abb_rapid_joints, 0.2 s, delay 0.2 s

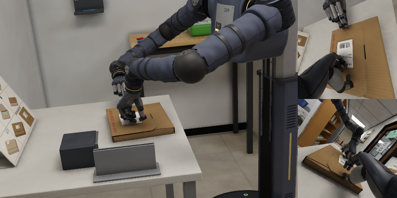R joints 20 62 -45 86 -34 61 74, 435 -248 48, 9 59 -80, 12 80 59, 12, tips 15 34 124, 24 61 125, 7 61 125, -10 40 66, -21 39 60. L joints 72 13 -96 90 68 -62 14, 455 -51 32, -13 30 -94, -37 87 33, 13, tips 17 -27 106, 17 -67 110, 6 -43 74, -10 -40 66, -22 -39 59. Torso joints 696. Camera 813 1283 616, -27 -90 -34, -94 32 -9
T_ROB_R: MoveAbsJ [20.3,62.2,-44.8,85.8,-33.8,61.1,73.8], vmax, fine, tool0;
T_ROB_R: g_MoveTo 12.2;
T_ROB_R: Set_thumb [15.4,34.0,124.2];
T_ROB_R: Set_index [23.5,61.3,125.4];
T_ROB_R: Set_middle [6.6,61.0,125.4];
T_ROB_R: Set_ring [-9.8,40.1,65.8];
T_ROB_R: Set_little [-21.1,39.5,59.6];
T_ROB_L: MoveAbsJ [71.7,13.3,-96.4,89.9,67.5,-62.4,13.8], vmax, fine, tool0;
T_ROB_L: g_MoveTo 13.0;
T_ROB_L: Set_thumb [17.0,-26.9,106.2];
T_ROB_L: Set_index [17.0,-66.7,109.7];
T_ROB_L: Set_middle [5.7,-43.2,74.1];
T_ROB_L: Set_ring [-9.9,-40.2,65.9];
T_ROB_L: Set_little [-21.7,-39.3,59.1];
Set_torso [696.5];

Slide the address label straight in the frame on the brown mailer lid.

T_ROB_R: MoveAbsJ [20.7,61.9,-45.5,85.4,-35.1,60.6,74.3], vmax, fine, tool0;
T_ROB_R: g_MoveTo 14.6;
T_ROB_R: Set_thumb [15.6,31.3,124.9];
T_ROB_R: Set_ring [-9.8,40.1,65.7];
T_ROB_R: Set_little [-21.7,39.5,58.9];
T_ROB_L: MoveAbsJ [71.2,6.4,-96.2,84.0,67.8,-64.3,14.6], vmax, fine, tool0;
T_ROB_L: g_MoveTo 13.2;
T_ROB_L: Set_thumb [16.8,-27.2,106.5];
T_ROB_L: Set_index [17.1,-67.3,108.2];
T_ROB_L: Set_middle [5.7,-43.3,74.3];
T_ROB_L: Set_ring [-9.9,-40.2,66.0];
T_ROB_L: Set_little [-21.6,-39.2,59.2];
